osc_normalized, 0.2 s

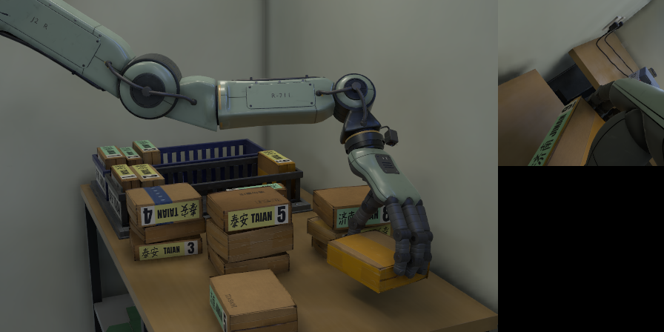R 653 -438 86, -21 -1 -98, 4 -100 0, 115, tips 20 -19 144, 27 134 143, 5 132 147, -16 131 143. Base. Camera -22 -1221 521, 46 84 -27, 88 -48 -1

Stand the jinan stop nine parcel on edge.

[0.018, 0.039, 0.061, 0.003, -0.081, -0.007, -1.00, 0.000, 0.000, 0.000, 0.000, 0.000, 0.000, 0.000, 0.000, 0.000, 0.000, 0.000, 0.000, 0.000, 0.000, 0.000]
